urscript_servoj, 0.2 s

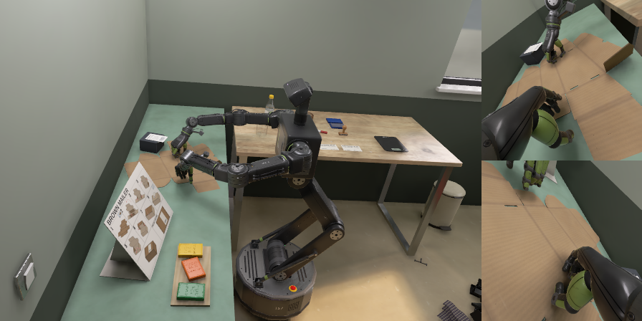R joints 70 37 -70 54 96 -56 -41, 641 -248 -2, 1 0 -100, 67 74 1, 13, tips 18 27 106, 17 66 107, 6 43 74, -10 40 66, -21 39 60. L joints 83 25 -91 67 111 -54 -28, 566 42 41, -15 -7 -99, -44 90 1, 58, tips 16 -16 124, 21 -102 125, 4 -74 125, -12 -72 122, -28 -90 109. Torso joints 402. Base. Camera 459 1694 1130, -8 -86 -50, -99 4 9
servoj([1.2177, 0.6420, -1.2174, 0.9470, 1.6677, -0.9745, -0.7072]) # right
rq_move(222) # right
set_thumb([0.018, 0.027, 0.106]) # right
set_index([0.017, 0.066, 0.107]) # right
set_middle([0.006, 0.043, 0.074]) # right
set_ring([-0.010, 0.040, 0.066]) # right
set_little([-0.021, 0.039, 0.060]) # right
servoj([1.4521, 0.4396, -1.5905, 1.1715, 1.9365, -0.9422, -0.4823]) # left
rq_move(102) # left
set_thumb([0.016, -0.016, 0.124]) # left
set_index([0.021, -0.102, 0.125]) # left
set_middle([0.004, -0.074, 0.125]) # left
set_ring([-0.012, -0.072, 0.122]) # left
set_little([-0.028, -0.090, 0.109]) # left
set_torso([0.402])
set_base([0.000, 0.000, 0.0000])

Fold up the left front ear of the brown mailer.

servoj([1.2001, 0.6347, -1.2197, 0.9279, 1.6695, -0.9666, -0.7273]) # right
rq_move(214) # right
set_thumb([0.018, 0.025, 0.109]) # right
set_index([0.017, 0.067, 0.110]) # right
set_little([-0.022, 0.040, 0.060]) # right
servoj([1.4517, 0.4360, -1.5903, 1.1658, 1.9366, -0.9431, -0.4837]) # left
rq_move(98) # left
set_thumb([0.015, -0.012, 0.124]) # left
set_index([0.021, -0.104, 0.125]) # left
set_middle([0.004, -0.069, 0.125]) # left
set_ring([-0.012, -0.067, 0.122]) # left
